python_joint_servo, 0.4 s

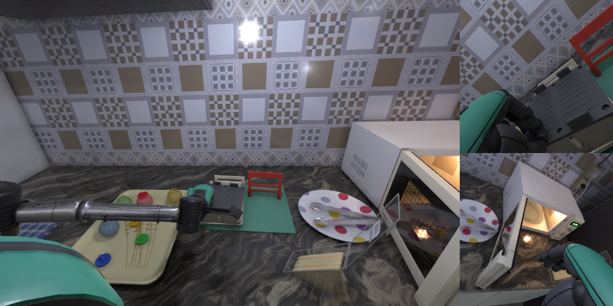R joints -2 132 36 115 113 -65 48, 428 -204 396, 0 0 -100, 100 0 0, 96, tips 15 -12 123, 21 106 124, 4 106 125, -13 107 122, -28 104 102. L joints 29 85 -49 128 8 -73 95, 461 400 85, 32 26 -91, -78 -48 -41, 0, tips 13 -39 124, 22 -52 125, 4 -56 126, -12 -48 122, -28 -50 109. Torso joints 317. Base. Head 34 23. Camera 102 52 516, 74 52 -43, 56 -83 -3
right.servo_j([-0.031, 2.305, 0.628, 2.015, 1.972, -1.142, 0.836])
right.gripper.move(0.096)
right.move_thumb(0.015, -0.012, 0.123)
right.move_index(0.021, 0.106, 0.124)
right.move_middle(0.004, 0.106, 0.125)
right.move_ring(-0.013, 0.107, 0.122)
right.move_little(-0.028, 0.104, 0.102)
left.servo_j([0.515, 1.480, -0.863, 2.242, 0.134, -1.279, 1.650])
left.gripper.move(0.000)
left.move_thumb(0.013, -0.039, 0.124)
left.move_index(0.022, -0.052, 0.125)
left.move_middle(0.004, -0.056, 0.126)
left.move_ring(-0.012, -0.048, 0.122)
left.move_little(-0.028, -0.050, 0.109)
torso.move(0.317)
base.move(0.000, 0.000, 0.000)
head.move(0.599, 0.398)

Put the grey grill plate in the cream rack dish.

left.servo_j([0.540, 1.423, -0.841, 2.219, 0.201, -1.370, 1.643])
left.move_thumb(0.022, -0.071, 0.108)
left.move_index(0.020, -0.032, 0.115)
left.move_middle(0.005, -0.043, 0.119)
left.move_ring(-0.012, -0.049, 0.122)
left.move_little(-0.028, -0.051, 0.109)
